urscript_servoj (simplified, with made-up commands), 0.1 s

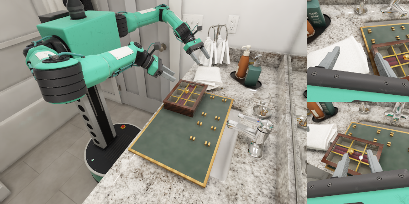R joints 101 24 -103 127 -142 69 90, 533 46 194, 70 39 -60, 48 -88 0, 42. L joints 89 78 -95 125 -126 41 43, 598 326 168, 74 -27 -62, -34 -94 0, 82. Torso joints 674. Base. Camera 822 -574 599, -43 65 -63, 86 50 -7
right: servoj([1.7624, 0.4153, -1.7956, 2.2183, -2.4825, 1.2031, 1.5735])
right: rq_move(158)
left: servoj([1.5515, 1.3582, -1.6538, 2.1750, -2.2009, 0.7211, 0.7502])
left: rq_move(64)
set_torso([0.674])
set_base([0.000, 0.000, 0.0000])

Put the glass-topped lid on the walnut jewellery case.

halt
